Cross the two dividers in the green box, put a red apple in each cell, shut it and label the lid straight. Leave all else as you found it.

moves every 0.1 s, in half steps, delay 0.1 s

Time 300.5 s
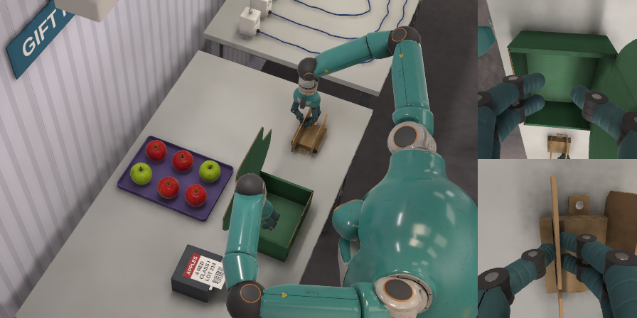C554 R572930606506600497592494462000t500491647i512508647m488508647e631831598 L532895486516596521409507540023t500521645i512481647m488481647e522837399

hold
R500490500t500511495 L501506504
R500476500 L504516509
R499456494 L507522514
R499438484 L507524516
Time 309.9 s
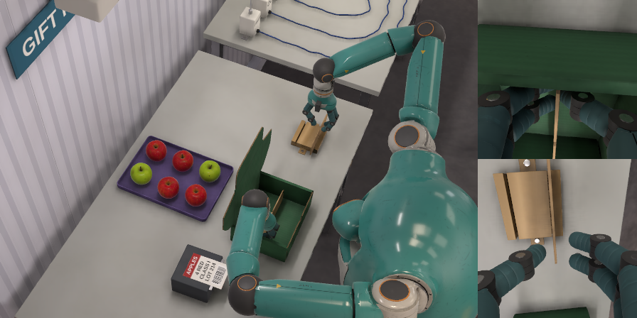C554 R580913588506600497592493461019t500481646i512518647m488518646e644822594 L537929498516596521409507540000t500509645i512494647m488494647e523857413

R500560498t500499500i500501500m500501500
R500552500i500500501m500500501
R500542500t500498501i500500501m500500501
R500534500
R500520500
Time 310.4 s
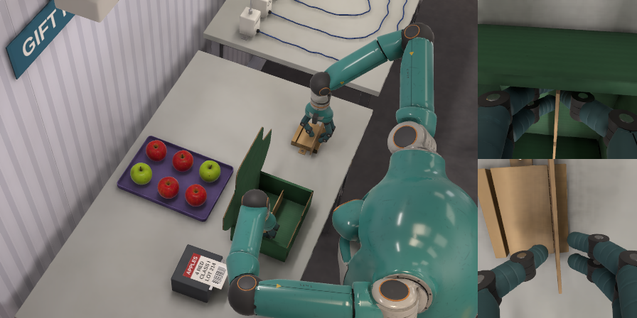C554 R580928588506600497592493461018t500482645i512517647m488517647e638827596 L537929498516596521409507540000t500509645i512494647m488494647e523857413

hold
hold
Rt500504500i500495500m500495500
Rt500505500i500494500m500494500
Rt500505500i500494500
Rt500505500i500494500m500494500
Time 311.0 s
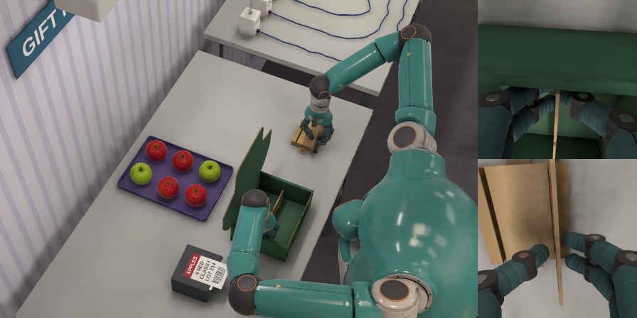C554 R580930588506600497592493461012t500485645i512513647m488514647e637828597 L537929498516596521409507540000t500509645i512494647m488494647e523857413

Rt500505500i500494500m500494500
Rt500505500i500494500m500494500
Rt500505500m500495499
Rt500503499i500497499m500497499
Rt500506496i500494496m500495497
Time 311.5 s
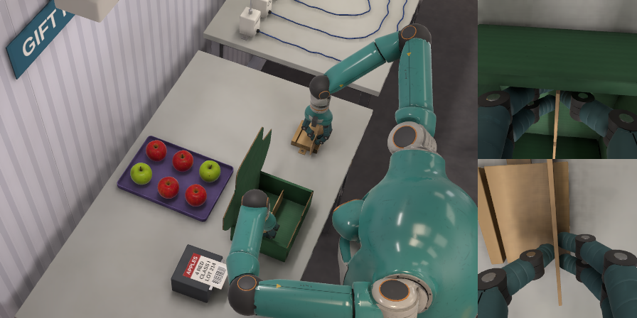C554 R580930588506600497592493461000t500490646i512507648m488507647e637828597 L537929498516596521409507540000t500509645i512494647m488494647e523857412

Rt500510494i500491495m500492496
Rm500492496
R500498500t500511495
R500482500
R500464498500498500500
